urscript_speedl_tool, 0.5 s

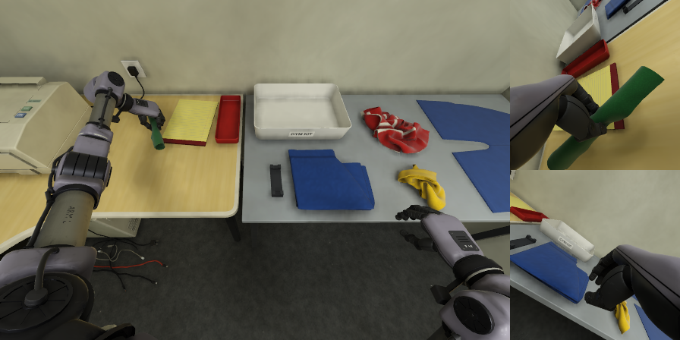R 384 489 133, -1 91 41, -1 -41 91, 22, tips 15 28 124, 22 66 126, 5 65 125, -12 66 121, -32 66 110. L -417 595 581, -8 99 8, -94 -4 -35, 12, tips 15 -24 125, 21 -51 126, 5 -50 125, -11 -50 123, -28 -48 109. Base. Camera 676, 0 85 52, 100 0 0

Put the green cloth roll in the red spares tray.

speedl(in_tool([0.000, 0.000, 0.000, 0.00, 0.00, 0.00]), a=5) # right
rq_move(195) # right
set_thumb([0.000, 0.000, 0.000]) # right
set_index([0.000, 0.000, 0.000]) # right
set_middle([0.000, 0.000, 0.000]) # right
set_ring([0.000, 0.000, 0.000]) # right
set_little([0.000, 0.000, 0.000]) # right
speedl(in_tool([0.001, 0.000, 0.001, 0.00, -0.01, 0.00]), a=5) # left
rq_move(255) # left
set_thumb([0.000, 0.000, 0.000]) # left
set_index([0.000, 0.000, 0.000]) # left
set_middle([0.000, 0.000, 0.000]) # left
set_ring([0.000, 0.000, 0.000]) # left
set_little([0.000, 0.000, 0.000]) # left
set_base([-0.052, 0.147, -0.582])
